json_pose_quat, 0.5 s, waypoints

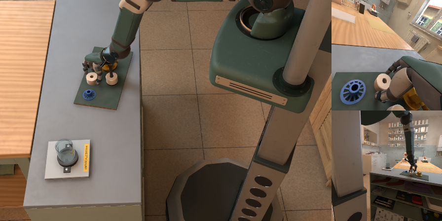R 653 -22 832, 10 23 -97, 92 -40 0, 39, tips 15 10 124, 15 84 125, 6 44 74. Base. Camera -23 890 2120, 21 -55 -81, -92 -39 2
{"arm": {"position": [0.653, -0.022, 0.832], "rotation": [0.070, -0.828, -0.545, -0.106], "gripper": 0.039, "thumb": [0.015, 0.010, 0.124], "index": [0.015, 0.084, 0.125], "middle": [0.006, 0.044, 0.074]}, "base": [0.000, 0.000, 0.000]}

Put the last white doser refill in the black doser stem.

{"arm": {"rotation": [0.070, -0.829, -0.545, -0.105], "gripper": 0.011, "thumb": [0.016, 0.026, 0.123], "index": [0.016, 0.063, 0.123], "middle": [0.006, 0.044, 0.071]}}
